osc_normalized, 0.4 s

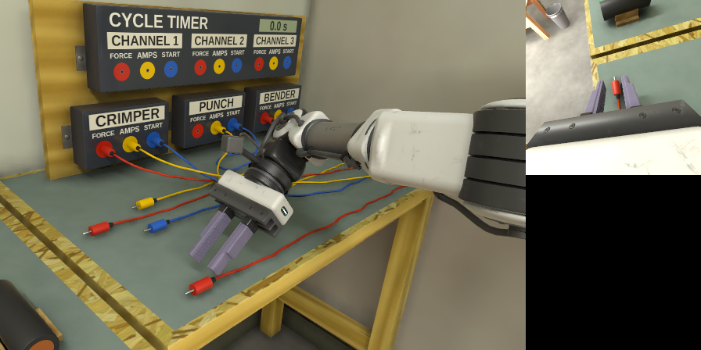R 688 223 50, 29 71 -64, 92 -39 -1, 29. Base. Camera 474 673 378, 29 -88 -38, -93 -35 9

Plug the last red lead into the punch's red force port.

[0.002, 0.001, -0.172, 0.000, 0.000, 0.000, 0.49, 0.000, 0.000, 0.000]
